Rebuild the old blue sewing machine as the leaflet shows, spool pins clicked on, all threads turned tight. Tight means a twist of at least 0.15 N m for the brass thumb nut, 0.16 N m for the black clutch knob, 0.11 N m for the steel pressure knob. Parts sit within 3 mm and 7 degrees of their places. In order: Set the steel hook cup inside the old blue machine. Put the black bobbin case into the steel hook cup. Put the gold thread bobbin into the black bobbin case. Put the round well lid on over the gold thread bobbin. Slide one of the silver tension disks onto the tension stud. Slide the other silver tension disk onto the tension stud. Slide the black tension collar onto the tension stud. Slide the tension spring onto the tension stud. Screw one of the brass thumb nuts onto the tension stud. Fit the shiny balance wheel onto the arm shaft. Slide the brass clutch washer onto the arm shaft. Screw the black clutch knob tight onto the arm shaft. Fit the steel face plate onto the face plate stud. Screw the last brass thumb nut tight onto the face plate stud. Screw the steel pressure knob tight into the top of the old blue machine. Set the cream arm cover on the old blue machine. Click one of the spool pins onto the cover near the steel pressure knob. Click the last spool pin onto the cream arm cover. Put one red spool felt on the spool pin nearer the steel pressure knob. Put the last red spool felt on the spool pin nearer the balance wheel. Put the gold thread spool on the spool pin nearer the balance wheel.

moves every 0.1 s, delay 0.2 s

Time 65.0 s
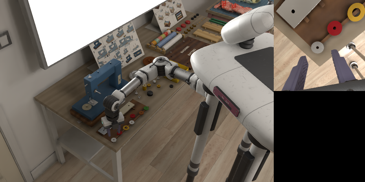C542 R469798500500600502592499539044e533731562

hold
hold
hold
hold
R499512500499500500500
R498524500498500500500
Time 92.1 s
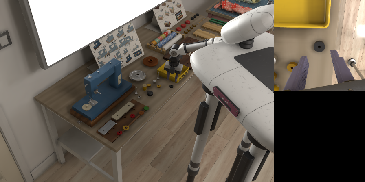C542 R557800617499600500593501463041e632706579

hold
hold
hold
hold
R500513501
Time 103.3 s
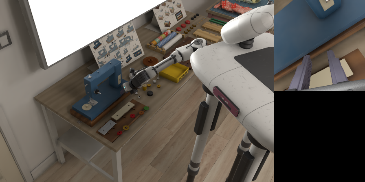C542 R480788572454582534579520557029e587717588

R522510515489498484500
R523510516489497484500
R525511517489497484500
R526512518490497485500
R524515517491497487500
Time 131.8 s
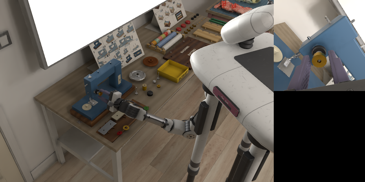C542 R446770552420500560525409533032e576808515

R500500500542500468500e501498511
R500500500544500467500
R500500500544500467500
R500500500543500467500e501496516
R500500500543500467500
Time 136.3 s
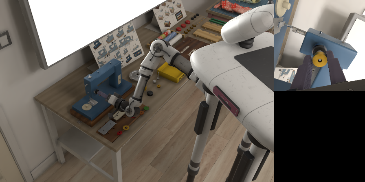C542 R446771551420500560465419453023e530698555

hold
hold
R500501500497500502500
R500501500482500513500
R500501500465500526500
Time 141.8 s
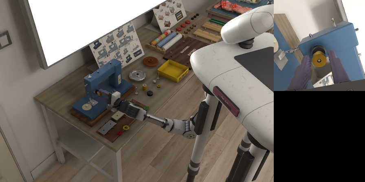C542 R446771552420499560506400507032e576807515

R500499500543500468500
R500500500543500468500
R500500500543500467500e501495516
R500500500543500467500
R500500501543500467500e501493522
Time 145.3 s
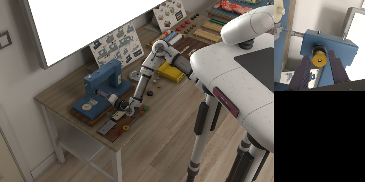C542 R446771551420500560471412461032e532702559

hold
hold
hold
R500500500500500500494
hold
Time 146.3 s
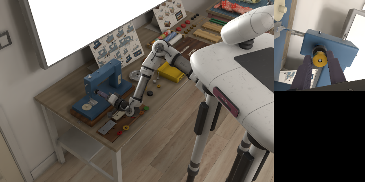C542 R446771551420500560470413461024e532701559

hold
R500501500497500502500
R500501500482500513500
R500501501466500525500e515523521
R501501501458501531504
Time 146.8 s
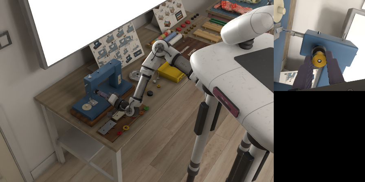C542 R446771551420500560474410465023e532701559

R501501501456501532500
R501501501456500532500
R501501501456500532500
R501501501456501533500
R500502501456501533500
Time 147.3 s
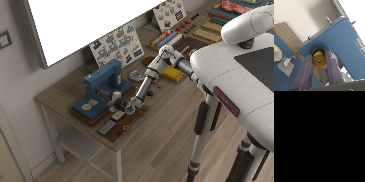C542 R446771551419500559528412539022e542718571

R500502501456501532500e523546506
R500502501456500532500
R500502500456500532500
R500502500456500532500
R500502500456500532500
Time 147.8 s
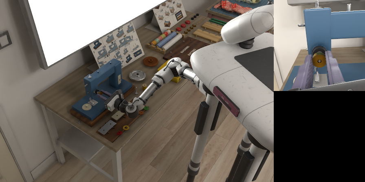C542 R446770551420500559559493580022e555742576

R500501500456500532500e520546485
R500501500456500533500
R500501500456500533500
R500501500456500532500e515542474
R500501499457500532500
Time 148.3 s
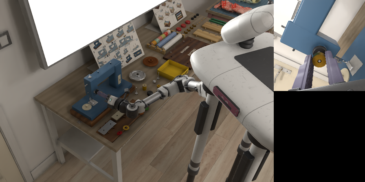C542 R446771552420500560535581547022e567768569

R499500499457500532500
R499500499456500532500e510535466
R500500500456500533500
R500500500457500533500
R499499500457500532500e505524463
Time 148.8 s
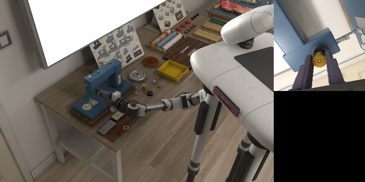C542 R446771552420500560473589463022e575792549

R499499499457500532500
R500499500457500533500e502517466
R500499500457500533500
R500499500457500533500
R500499500457500533500
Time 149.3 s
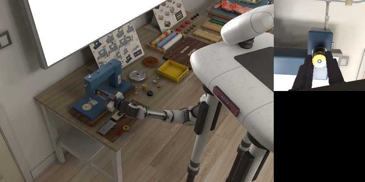C542 R446771552420500560441519421022e577802533

R500499500458500533500e499506482
R500499500458501533500
R500499500457500533500
R500499501457500533500
R500499501457500532500
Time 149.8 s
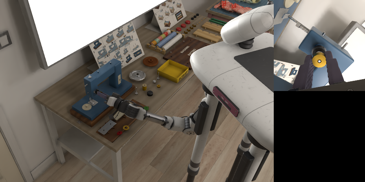C542 R446771552420500560459427445022e576806521

R500499501456500533500
R500500500456500534504
R500500499459500531504
R500500499474500519500
R500499499491500507504
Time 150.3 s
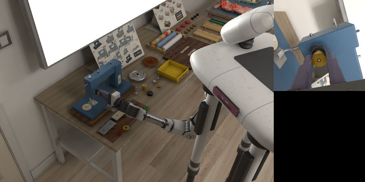C542 R446771552420500560514403519024e576808515

hold
hold
R500499500500500501504
hold
hold
hold
R500499500500500501510
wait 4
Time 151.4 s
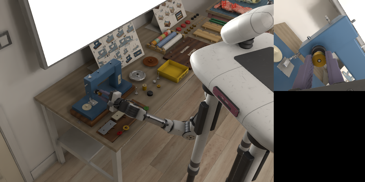C542 R446771552420500560525409533022e576808514

R500501500
R500501500508500493500
R500501500523500482500e501498507
R500500500533500475500
R501500500537500472500
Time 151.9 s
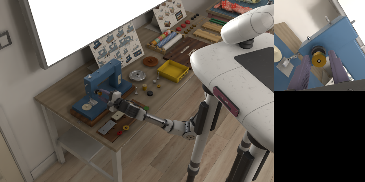C542 R446770552420500560522407529032e576808514

R500500500537500472500
R500500500537500472500
R500500500529500478500
R500500500515500489500e500499507
R500500500
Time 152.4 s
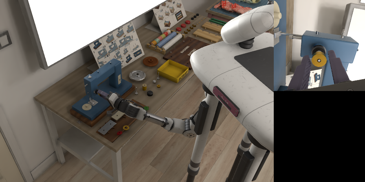C542 R446770552420500560474410465032e576807517

hold
hold
hold
R500500500500500500494
hold
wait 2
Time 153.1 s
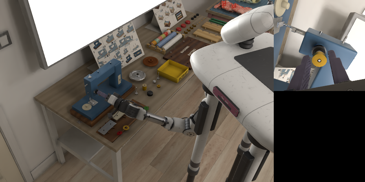C542 R446771552420499560466419453032e576807519

R500500500499500500494
hold
R500500500500500500500
R500500500500500500494
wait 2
R500500500486500511500
R500500500471500522500
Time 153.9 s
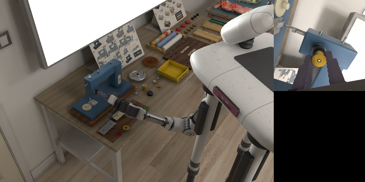C542 R446771552420500560466418454024e576807519

R500500500465500527500
R500500500467500525500
R500500500478500516500
hold
hold
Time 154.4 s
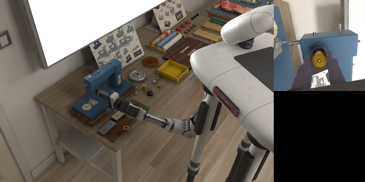C542 R446771552420500560497400496025e576807516

hold
R500500500500500500510
R500500500500500500508
hold
hold
hold
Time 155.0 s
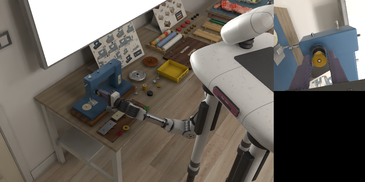C542 R446771552420500560502400503034e576808515

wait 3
R506497496501500501500
R511493492503499502518
R510484492508496503500
R507475495514494505500
R504474496516493506500
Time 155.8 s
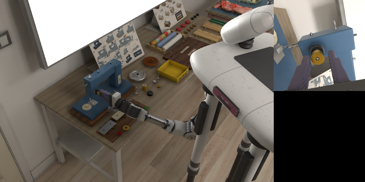C542 R448770550419498559504400502033e578808513

R503475497517492506500
R502474498518492506500
R501475498517492506500
R501475498517492506500
R502474499517492506500
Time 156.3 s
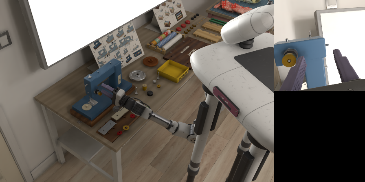C542 R451756548414474544515405474050e582810509

R502474501517492506500
R503474503516492507500
R505475505516491508500
R506475506516491508500
R508476510516492507500e502487534
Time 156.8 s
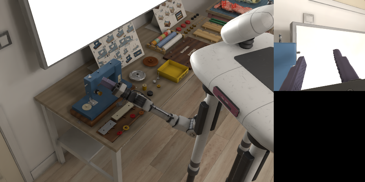C542 R452742548414454520531420450050e583808520

R509477512516492507500e501486532
R511480517517493504500e506481541
R514482522518494500500e514474550
R514486523517495494500e522466555
R513491522515496490500
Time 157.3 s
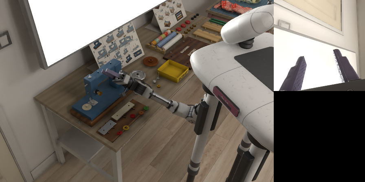C542 R457729554419441491549442434050e585800540

R511496520514497487500
R510499519513497486500
R510501518513498485500
R510501517513498485500
R511502517514497486500
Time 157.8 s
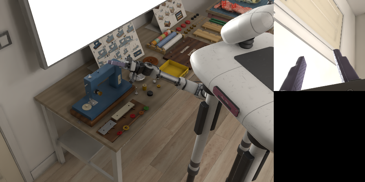C542 R463725565412462471545454423050e599778568

R510503516513496487500
R506502511508497492500
hold
hold
hold
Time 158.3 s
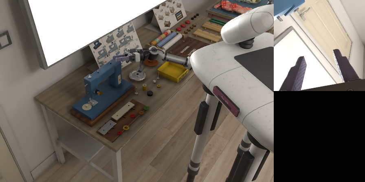C542 R468726573408491461539462416050e609752582

hold
hold
R500500499
hold
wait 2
B503498500
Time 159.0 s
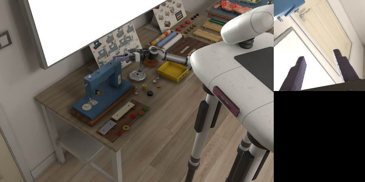C542 R468726573408491461540462416050e609752582

B512492500
B525483500
R500501502 B536474500
B544469500
B546468500
B543470500
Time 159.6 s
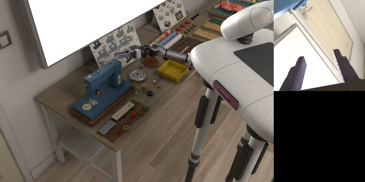C542 R470726584408491461540462416050e611752593

B536475500
B526482500
B513491500
hold
hold
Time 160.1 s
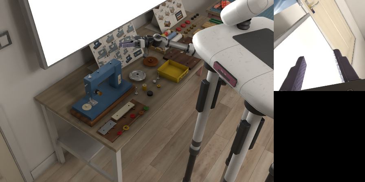C542 R476726609408491461540462416050e616752618

hold
hold
hold
R500500500
hold
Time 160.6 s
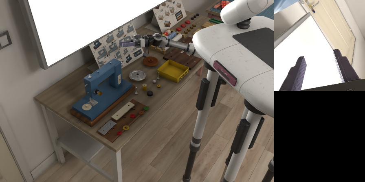C542 R476726610408491461540462416050e617752618

hold
R505502507506498495500
R510505514512495490500
R512506518514494489500
R512508517514494489500
R512510517515493489500
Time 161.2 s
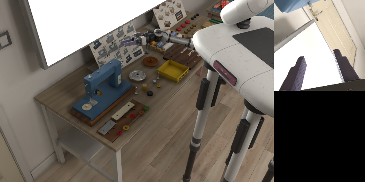C542 R478727614410504456540468414050e618745621

R512511517515492489500
R512513516515492490500
R512516515515492491500
R511518514514492491500
R510519514514491491500
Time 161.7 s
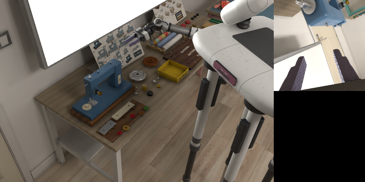C542 R485733622420533450548484414050e617729624

R510521512515491491500
R510522511515491491500
R509524511515491492500
R508525510515490492500
R507526508514490492500
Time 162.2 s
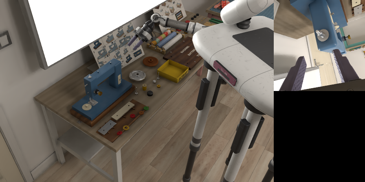C542 R490744629436558450560499420050e612720625

R506526507514490492500
R506527507515491492500
R507527507515491491500
R506529507514490491500
R506529507514490491500e485497500
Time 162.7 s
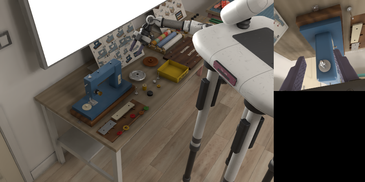C542 R494759634454579459574509434050e606715625

R505530507515491491500
R506530507515492490500
R506531507514492489500
R505531508514493489500
R505532509514493489500
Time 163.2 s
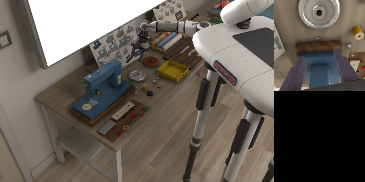C542 R497775637475594476586510450050e599712625

R505533508513494488500
R505534507511495489500
R504531506509497490500
R502519503505498494500
R500506500502499498500
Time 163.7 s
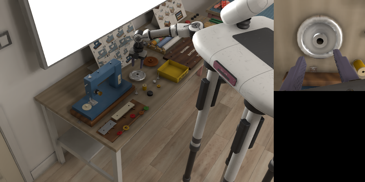C542 R500794642499600498593501462050e586712623

hold
R500500500
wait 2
R500512500
R501524500
R501528499
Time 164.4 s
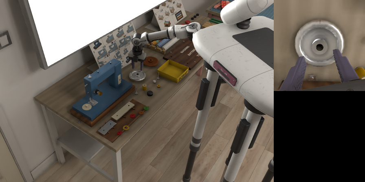C542 R500796642500600500593500463050e584712623

R500524500501500500500
R500519500
R500513500
R500507500
hold
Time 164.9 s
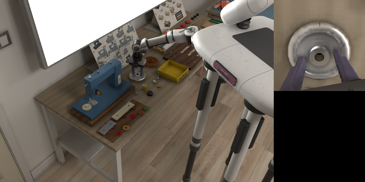C542 R500808642501600501593500463050e583719623

hold
R500500500500500500460
R500500500500500500460
R500500500500500500460
hold
R500499500500500500460
R500499500500500500465
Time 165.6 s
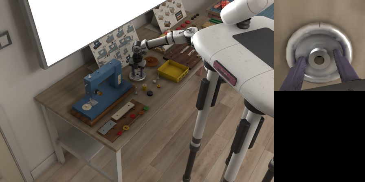C542 R500810642500600501593500463048e582720623

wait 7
R500498501
hold
hold
hold
R500490500
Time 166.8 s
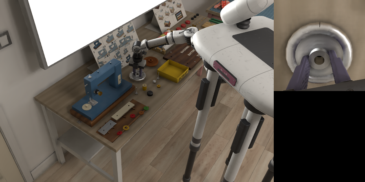C542 R500810642500600501593500463035e582720623

R500480499499500501500
R500469497495503502500
R501462495489507502500
R501461495485509502500
R500466494484509502500
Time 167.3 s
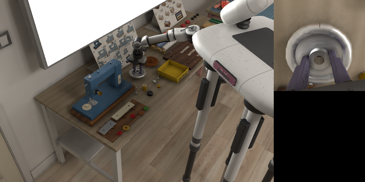C542 R500801641499600495592499460035e584717623

R500471494483509502500
R500474495483509502500
R500476496483509502500
R500477496482509501500
R500479495482509501500
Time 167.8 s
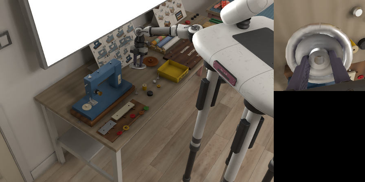C542 R500785639492594466584488447034e587716624

R499481495483509500500
R500481496483509500500
R500481496483509500500
R500481497483510499500
R500482497483510498500
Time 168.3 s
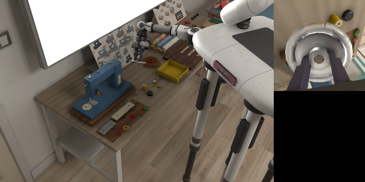C542 R500775636483578440575470441033e586721623

R500482497483510498500
R500482497483510499500
R500482496483510499500
R499482496484510498500
R498481496484510498500
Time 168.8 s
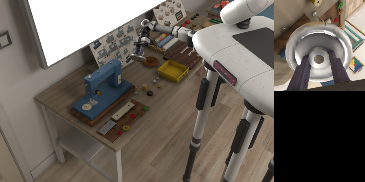C542 R500766635472557422562449440033e586725623

R498480496483510499500
R498480495483510499500
R497480494483510499500
R496481492483510499500
R494481490483510500500
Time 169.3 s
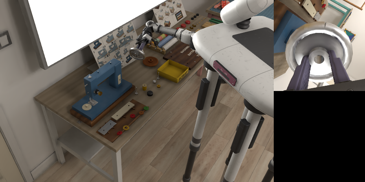C542 R499756632458533415549430449033e591730624

R492481487483509501500
R490482485483509501500
R487485482485508501500
R486488481488506501500
R491492487493503501500
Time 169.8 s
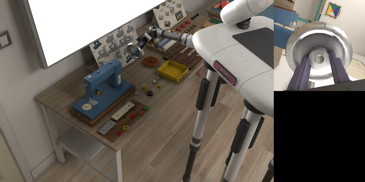C542 R494747626444507418541416465033e602737624

hold
R500498501499500500500
hold
R500499499499500501500
hold
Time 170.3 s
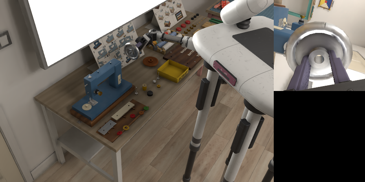C542 R491745622440500420540413470033e605740623

hold
R494511503
R486523506
R482529507
R483527506
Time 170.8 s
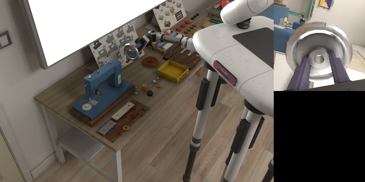C542 R489748623440500420540413471033e603741623

R485524504
R485520501
R487512495
R489504489
R491498489
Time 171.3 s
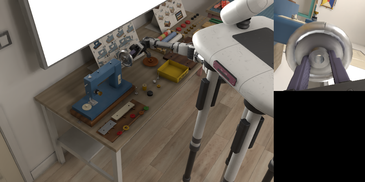C542 R481762625440499420540413471033e589747620

R493498491
R495498493
R497498494
hold
hold
